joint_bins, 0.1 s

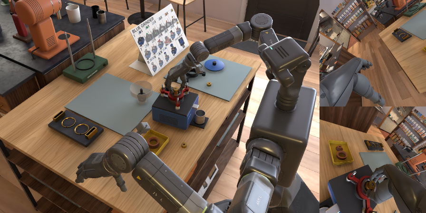R joints 120 57 -122 111 86 -43 24, 489 -213 179, 0 -1 -100, 85 53 -1, 28, tips 15 25 124, 23 68 125, 6 69 125, -10 41 65, -21 40 59. L joints 11 109 19 94 106 -78 9, 398 487 409, 0 0 -100, -100 0 0, 96, tips 15 12 123, 21 -106 124, 4 -106 125, -13 -107 122, -28 -104 102. Torso joints 296. Base. Camera 27 858 1142, 34 -65 -68, -90 -44 -2

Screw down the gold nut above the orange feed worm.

113 128 148 116 153 116 79 75 128 128 128 128 128 128 128 128 128 128 127 129 128 128 128 128 128 128 128 128 128 128 255 128 128 128 128 128 128 128 128 128 128 128 128 128 128 128 127 128 128 128
